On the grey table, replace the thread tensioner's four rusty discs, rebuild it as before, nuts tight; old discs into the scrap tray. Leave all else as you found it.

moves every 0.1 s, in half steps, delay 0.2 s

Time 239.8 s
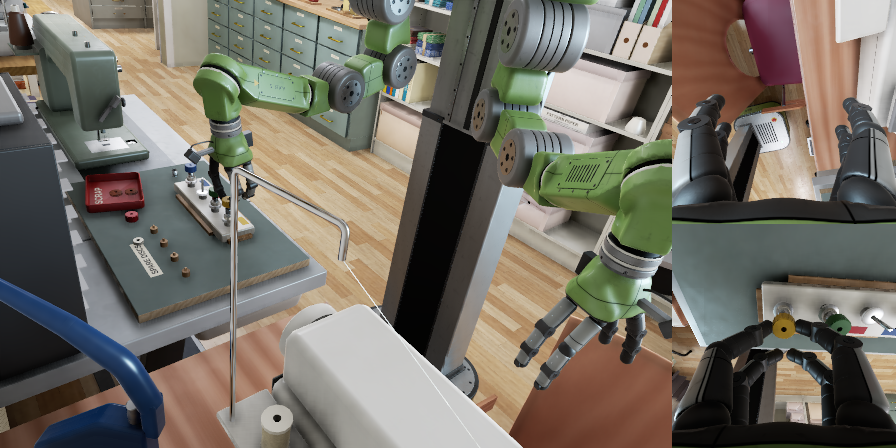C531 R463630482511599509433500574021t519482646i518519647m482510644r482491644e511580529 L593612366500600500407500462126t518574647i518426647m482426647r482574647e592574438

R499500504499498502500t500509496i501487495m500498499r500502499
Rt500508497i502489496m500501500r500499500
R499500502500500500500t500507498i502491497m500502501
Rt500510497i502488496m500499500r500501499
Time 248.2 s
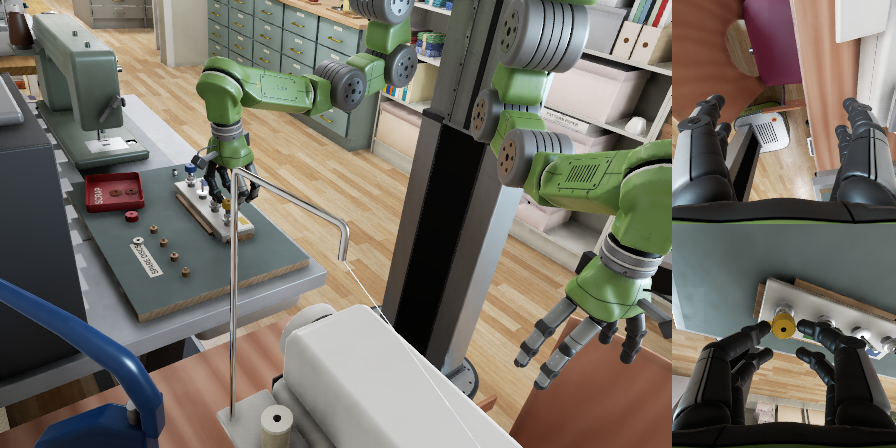C531 R462632483508599511417500556025t518480647i518521647m482521647r482479646e512579529 L593612366500600500407500462126t518574647i518426647m482426647r482574647e592574438

R505500497500556500500t500520491i500472487m500474488r500527488
R506500494500576500500t500524489i500467483m500470484r500531484
R505498491500596500500t500521490i500470485m500482490r500518490
R504498489500610500500t501519492i500474488m500487494r500513494e501518504
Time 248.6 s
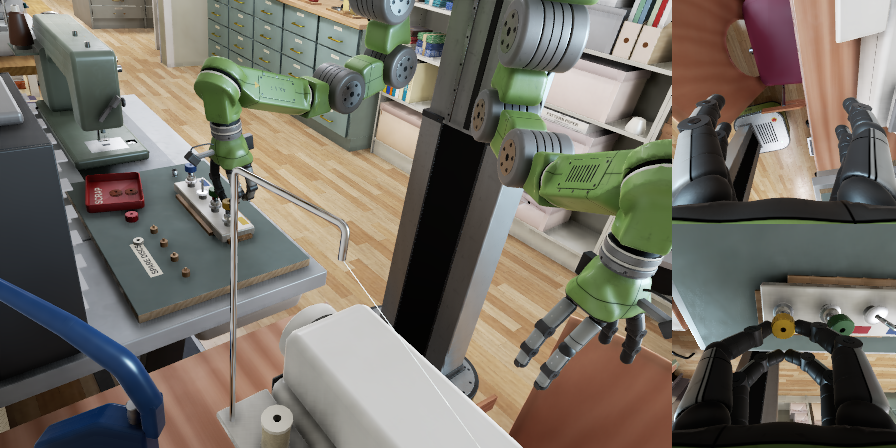C531 R463632482511599508441500581020t518482646i518517646m482506641r482495641e512581529 L593612366500600500407500462126t518574647i518426647m482426647r482574647e592574438

R502498488500614500500t501516494i500478491m500491497r500508497e504510508
R498498487500614500500t501514495i500481493m500494498r500506498e504520508 Le500498500
R494498487500616500500t500512496i500484494m500496499r500503499
R491498489500616500500t500509497i500487496m500499500r500500501
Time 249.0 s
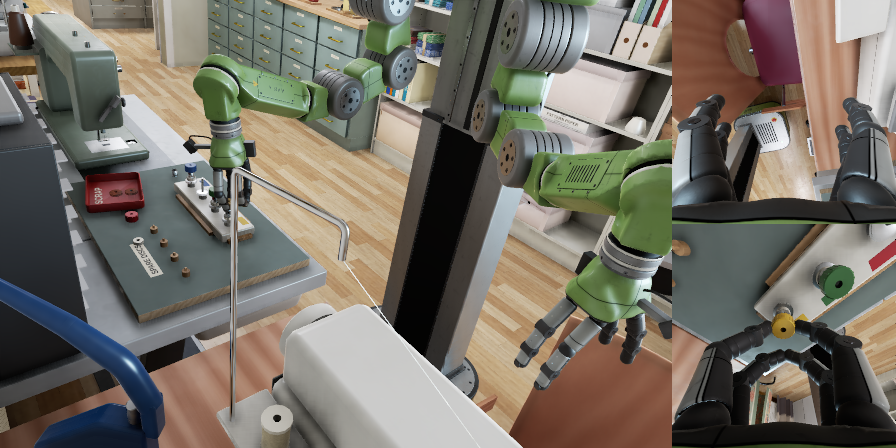C531 R464632479514599498519500598020t518482646i518518646m482506642r482494642e512584530 L593612365500600500407500462126t518574647i518426647m482426647r482574647e592575438

R490500493499616502500t500507498i500490497m500503501r500497501
R487500494499616502500t500505499i500492498m500505502r500496502
R486500498498616499500t500504499i500494498m500506502r500495502
R485500501498616499500i500495499m500505502r500495502
